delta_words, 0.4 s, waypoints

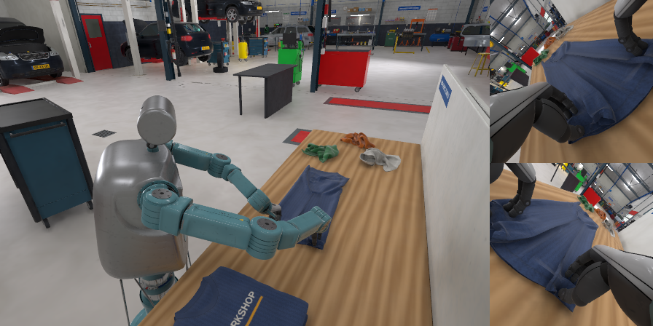R 272 804 869, 1 100 2, 42 -3 91, 24, tips 15 26 124, 21 65 126, 4 65 126. L 109 804 967, 1 100 2, -54 2 -84, 25, tips 15 -25 125, 21 -66 126, 4 -65 125. Base. Camera 1623, -1 45 89, 100 3 0

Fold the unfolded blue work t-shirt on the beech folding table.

R right 2 down 5 away 4 tipaway 0 close 14t501507500i500491500m500491500 L right 2 down 3 away 4 tipaway 0 close 16t500491500i500509500m500509500 B500500500
